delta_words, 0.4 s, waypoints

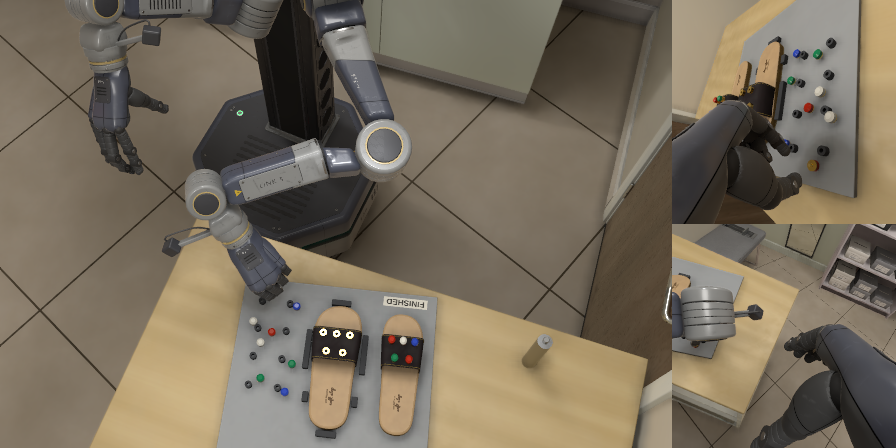R -336 1095 666, 34 94 -4, -33 8 -94, 96, tips 15 -12 123, 21 106 124, 4 106 125, -13 107 122, -28 104 102. L -152 1319 488, 20 97 13, -50 -1 86, 11, tips 15 -28 124, 15 -65 125, 6 -43 74, -10 -40 66, -21 -39 59. Camera 1382, -2 91 42, 100 2 0

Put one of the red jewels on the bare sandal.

R tipaway 0 L left 12 down 10 near 8 tipaway 12 ccw 1 tipright 21 open 1t499501500i499499500m500500500r500500500l500500500
